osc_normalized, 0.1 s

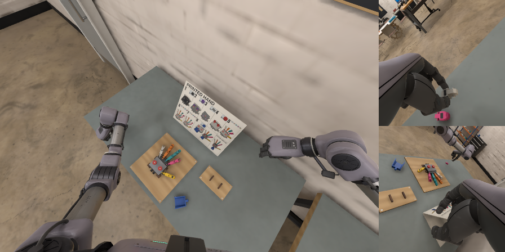R 350 -311 298, 0 0 -100, 9 100 0, 13, tips 15 27 124, 22 67 126, 5 44 74, -11 40 66, -27 38 59. L 428 542 69, 1 -3 -100, 63 -78 3, 3, tips 14 -34 124, 22 -61 125, 5 -44 68, -11 -40 60, -27 -38 55. Base. Camera 218 7 843, 39 4 -92, 11 -99 0

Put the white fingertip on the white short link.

[0.000, 0.000, 0.000, 0.000, 0.000, 0.000, 0.73, 0.000, 0.000, 0.000, 0.000, 0.000, 0.000, 0.000, 0.000, 0.000, 0.000, 0.000, 0.000, 0.000, 0.000, 0.000, 0.029, -0.050, 0.002, -0.019, 0.002, -0.276, 1.00, 0.000, 0.000, 0.000, 0.000, 0.000, 0.000, 0.000, 0.000, -0.011, 0.000, -0.006, -0.009, 0.000, -0.006, -0.011, 0.000, 0.000, 0.000]
